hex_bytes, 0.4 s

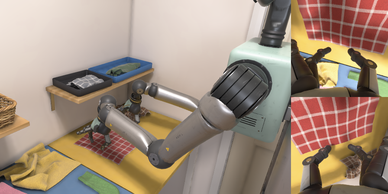R -40 688 1190, -20 97 15, -77 -25 59, 44, tips 0 -32 145, 23 103 129, 0 30 146, -23 102 129. L -173 692 976, -21 97 11, 85 24 -46, 44, tips 0 32 145, 23 -102 129, 0 -30 146, -23 -102 130. Base. Camera 1549, 3 41 91, 100 -8 0

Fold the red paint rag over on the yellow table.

7FB8338EB7F48476DCA6880080080080080080080080080080080080080E8138E581281E84DA6B800800800800800800800800800800800800800800800
